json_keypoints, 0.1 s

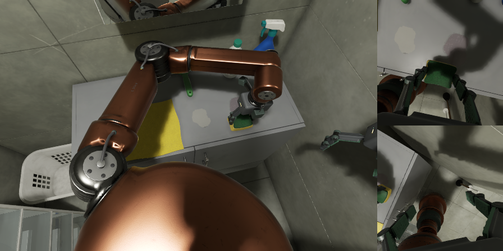R 480 -270 235, 0 0 -100, 0 -100 0, 138. L 529 52 77, 7 8 -99, 69 -72 -1, 78. Camera 96 32 820, 36 23 -91, 53 -84 0
{"right": {"points": [480.3, -270.1, 354.9, 480.2, -191.4, 234.7, 480.3, -349.4, 235.1]}, "left": {"points": [521.0, 43.0, 196.8, 562.9, 16.9, 77.0, 495.0, 87.2, 77.8]}}

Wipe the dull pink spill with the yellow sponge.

{"right": {"points": [480.3, -270.5, 354.8, 480.1, -191.6, 234.8, 480.2, -349.6, 234.8]}, "left": {"points": [550.8, 2.4, 179.4, 593.7, -24.1, 60.2, 526.2, 45.8, 60.0]}}
